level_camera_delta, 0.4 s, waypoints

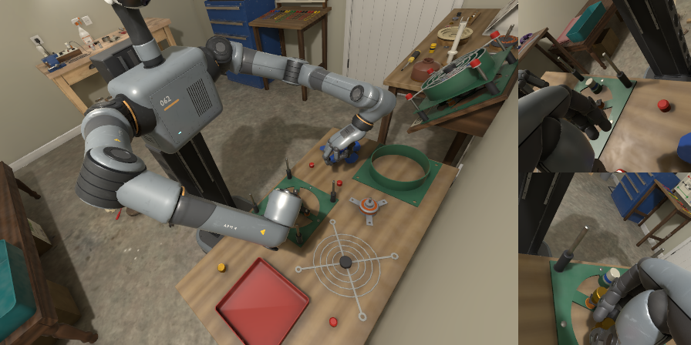R -63 649 413, 0 100 -1, -11 1 99, 11, tips 17 34 122, 24 56 122, 6 66 125, -14 43 56. L 161 622 608, 1 100 0, 98 -1 22, 50, tips 17 -17 124, 27 -82 125, 6 -84 125, -13 -40 67. Base. Camera 731, -15 72 68, 98 20 0

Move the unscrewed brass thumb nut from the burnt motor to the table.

R410516457501568499489t502521492i500499500m500483492r500500500 L416487452500551500482t500493500i498512500m500513500r500500501 B500500500
